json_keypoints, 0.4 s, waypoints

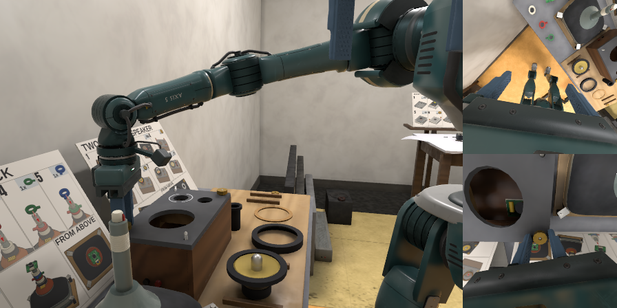R 604 -277 150, 0 0 -100, 38 93 1, 33. L 401 113 444, 0 0 -100, 0 -100 0, 110. Base. Camera 630 328 417, -36 -90 -23, -93 38 -1
{"right": {"points": [603.4, -277.9, 270.2, 593.9, -302.1, 150.0, 614.1, -252.8, 150.3]}, "left": {"points": [401.3, 113.5, 564.4, 401.5, 48.5, 444.4, 401.2, 178.5, 444.4]}, "base": [0.0, 0.0, 0.000]}

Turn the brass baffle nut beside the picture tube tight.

{"right": {"points": [603.7, -277.2, 270.2, 617.3, -300.6, 150.3, 591.0, -254.2, 150.1]}}
